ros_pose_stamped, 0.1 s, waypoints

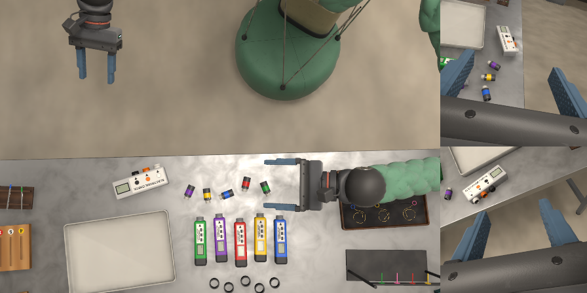R 752 -278 1050, 73 32 -60, 40 -92 0, 60. L 735 219 1054, 50 -80 -34, -84 -54 3, 90. Camera 818 132 1918, -10 -7 -99, -56 83 0
right_pose: {position: {x: 0.7517, y: -0.2775, z: 1.0495}, orientation: {x: -0.876, y: -0.184, z: -0.436, w: 0.091}}
right_gripper: {position: 0.0598}
left_pose: {position: {x: 0.7350, y: 0.2186, z: 1.0539}, orientation: {x: 0.721, y: -0.384, z: 0.499, w: 0.289}}
left_gripper: {position: 0.0900}

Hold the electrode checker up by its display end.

right_pose: {position: {x: 0.7552, y: -0.2619, z: 1.0413}, orientation: {x: -0.876, y: -0.171, z: -0.442, w: 0.088}}
left_pose: {position: {x: 0.7520, y: 0.1945, z: 1.0414}, orientation: {x: 0.720, y: -0.384, z: 0.501, w: 0.288}}
